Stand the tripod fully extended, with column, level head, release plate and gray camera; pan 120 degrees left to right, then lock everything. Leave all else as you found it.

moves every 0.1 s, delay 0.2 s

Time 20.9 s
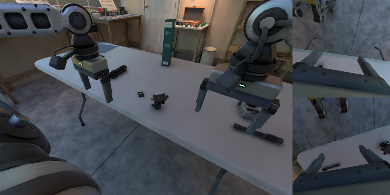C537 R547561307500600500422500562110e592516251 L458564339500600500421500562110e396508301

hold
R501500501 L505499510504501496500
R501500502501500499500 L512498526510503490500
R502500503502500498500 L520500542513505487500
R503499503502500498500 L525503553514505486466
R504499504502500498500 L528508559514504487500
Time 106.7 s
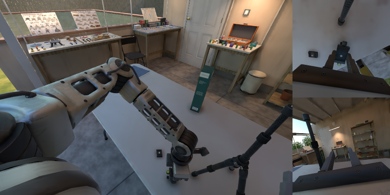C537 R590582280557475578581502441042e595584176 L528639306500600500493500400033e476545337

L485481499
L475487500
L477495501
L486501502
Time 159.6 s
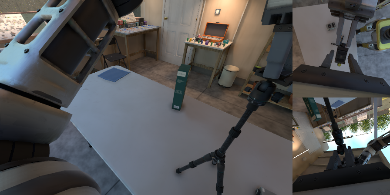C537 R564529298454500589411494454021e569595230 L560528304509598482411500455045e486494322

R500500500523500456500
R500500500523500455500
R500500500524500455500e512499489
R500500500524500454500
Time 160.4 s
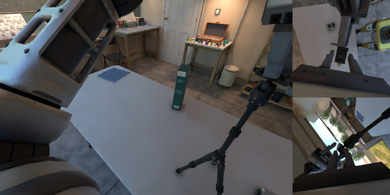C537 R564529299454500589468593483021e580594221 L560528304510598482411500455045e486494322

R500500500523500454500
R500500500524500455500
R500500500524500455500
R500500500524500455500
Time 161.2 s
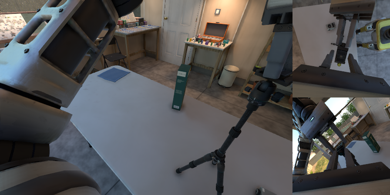C537 R564529299454500589582540542021e590591212 L560528304510598482411500455045e486494322

R500500500521500459500
R500500500518500465500
R500500500511500479500
R500500500504500492500
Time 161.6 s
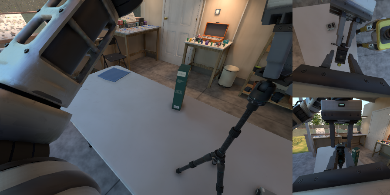C537 R564529299454500589584469543021e594588208 L560528304509598482411500455045e486494322

hold
hold
R500500500500500500488
hold
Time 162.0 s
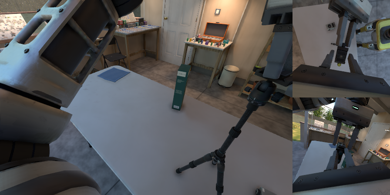C537 R563529299454500589576449539021e595587207 L560528304509598482411500455045e486494322

hold
hold
R501500500499500504500
R501500500491500519500e493505505
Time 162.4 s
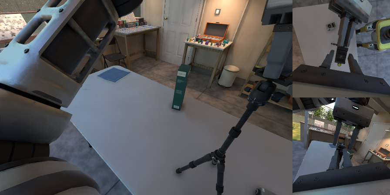C537 R563529299454500589576449539013e595587207 L560528304510598482411500455045e486494322

R500500500481500536500
R499500501477500544500
R500500501477500546500
R500500500477500546500
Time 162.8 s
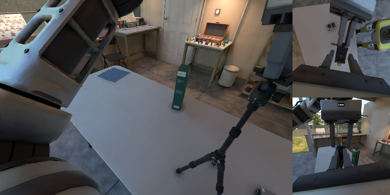C537 R563529298454501589588487546013e593588209 L560528304510598482411500455045e486494322

R500500500477500546500e488507510
R500500500476501545500
R500500501476500545500
R500500500477500546500
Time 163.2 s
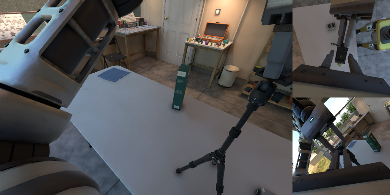C537 R563529299454500589572559537013e589591213 L560528304509598482411500455045e486494322

R500500500477500546500e485506511
R500500500476500546500
R500500501476500546500
R500500501477500545500
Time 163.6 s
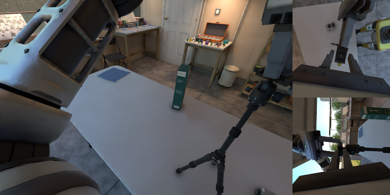C537 R563529299454500589515598508012e584593217 L560528304510598482411500455045e486494322

R500500500477500545500e485504513
R500500500476500546500
R500499501476500546500
R500499501477501545500
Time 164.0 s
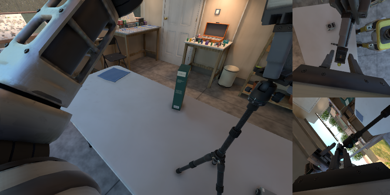C537 R563529299454500589451583474012e578595222 L560528304509598482411500455045e486494322

R500499500478501544500
R499499500479500541500e484501512
R500499500482500536500
R500499500489500522500
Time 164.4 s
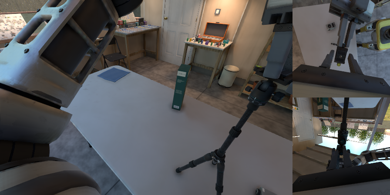C537 R563529299454500589414523456012e573595227 L560528304509598482411500455045e486494322

R500499500497500508510
R500499500500500501509
hold
R500501500
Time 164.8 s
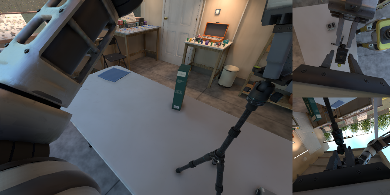C537 R563529299454500589411494454022e569595230 L560528304509598482411500455045e486494322

R500501500502500497500
R500500500510500481500
R500500500518500464500
R500500500523500456500
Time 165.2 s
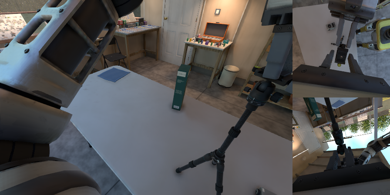C537 R563529299454500589411499454021e569596230 L560528304509598482411500455045e486494322

R500500500524500455500e513500489
R500500500524500454500
R500500500523500454500
R500500499523500455500
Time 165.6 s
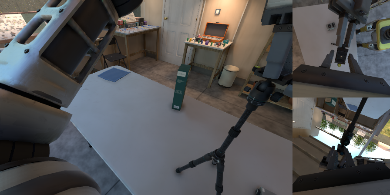C537 R563529299454500589433566466021e575595225 L560528304509598482411500455045e486494322

R500500499524500455500e511497489
R500500500524500454500
R500500500523500454500
R500500500523500455500
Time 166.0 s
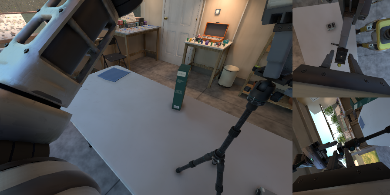C537 R563529299454500589492600496021e581594220 L560527304510598482411500455045e486494322

R500500500524500455500e509496491
R500500500524500454500
R500500500524500454500
R500500500523500455500
